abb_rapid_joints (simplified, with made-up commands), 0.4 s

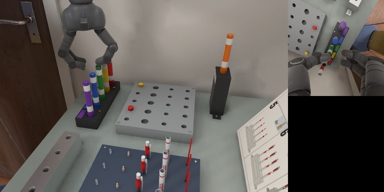R joints 119 16 -106 128 -68 17 16, 526 43 114, 1 -1 -100, -100 -9 -1, 26, tips 0 -26 159, 15 23 160, -15 23 160. Torso joints 586. Camera 633 -598 418, 6 83 -55, 100 -8 -1
MoveAbsJ [119.4,16.4,-105.9,128.0,-67.6,17.4,16.0], v10, fine, tool0;
g_MoveTo 26.3;
Set_thumb [0.0,-25.6,158.8];
Set_index [15.2,23.4,160.0];
Set_middle [-15.2,23.1,160.0];
Set_torso [586.1];

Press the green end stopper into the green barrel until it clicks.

MoveAbsJ [118.5,16.0,-107.3,127.6,-66.8,16.0,15.6], v30, fine, tool0;
Set_thumb [0.0,-25.0,159.0];
Set_index [15.2,23.5,159.9];
Set_middle [-15.2,23.2,160.1];
Set_torso [585.1];
